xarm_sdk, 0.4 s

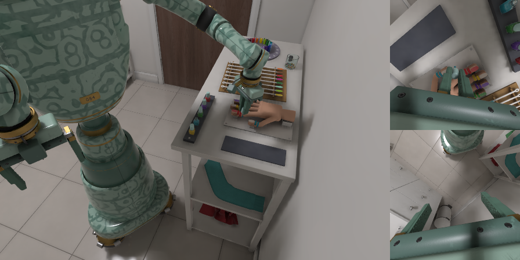R 380 -154 1060, 0 0 -100, 0 100 0, 110. L 363 465 899, -1 0 -100, -98 18 1, 15. Base. Camera 800 -73 1486, -56 40 -72, 59 81 0
right.set_servo_cartesian([380.2, -153.8, 1059.5, -180.0, 0.0, -180.0])
right.set_gripper_position(850)
left.set_servo_cartesian([363.1, 464.7, 898.6, 179.7, -0.1, -100.5])
left.set_gripper_position(112)
base.move(0.0, 0.0, 0.0)

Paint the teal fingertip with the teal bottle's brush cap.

right.set_servo_cartesian([380.1, -153.9, 1059.4, -180.0, 0.0, -180.0])
left.set_servo_cartesian([391.5, 499.2, 897.2, 179.8, 0.3, -100.6])
left.set_gripper_position(52)
base.move(0.0, -0.1, 0.0)
